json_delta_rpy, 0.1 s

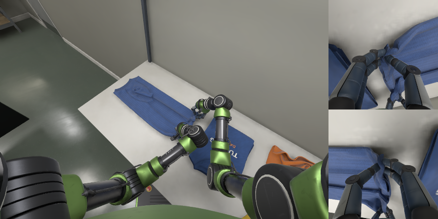R 551 -219 852, 7 9 -99, -57 -81 -11, 2, tips 0 -14 146, 12 6 147, -12 5 147. L 400 -95 851, 9 7 -99, 85 51 11, 0, tips 0 11 144, 12 -2 146, -12 -1 146. Base. Head 0 57. Camera 102 -1 1622, 54 0 -84, 0 -100 0

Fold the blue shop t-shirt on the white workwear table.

{"right": {"position": {"x": 4.9, "y": 5.1, "z": 10.0}, "rotation": {"roll": 0.2, "pitch": -0.3, "yaw": 0.1}, "grip": 0.00}, "left": {"position": {"x": 4.8, "y": 5.6, "z": 10.6}}}
